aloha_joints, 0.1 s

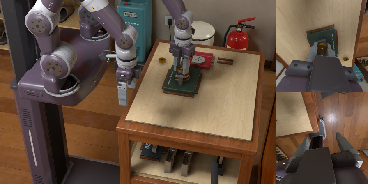R joints -3 -13 29 125 0 40 3, 299 -175 194, -1 0 -100, 0 -100 0, 94. L joints -7 18 30 95 0 36 -108, 438 139 113, 0 0 -100, -91 42 0, 31. Torso joints 683. Base. Camera 659 -1409 1162, -20 77 -60, 97 25 -1
[-0.128, 0.321, 0.532, 1.659, 0.007, 0.630, -1.884, 0.33, -0.059, -0.232, 0.502, 2.177, -0.002, 0.699, 0.060, 1.00, 0.683, 0.000, 0.000, 0.000]

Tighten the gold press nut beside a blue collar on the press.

[-0.129, 0.322, 0.531, 1.657, 0.006, 0.633, -2.039, 0.22, -0.059, -0.232, 0.502, 2.178, -0.002, 0.698, 0.061, 1.00, 0.683, 0.000, 0.000, 0.000]
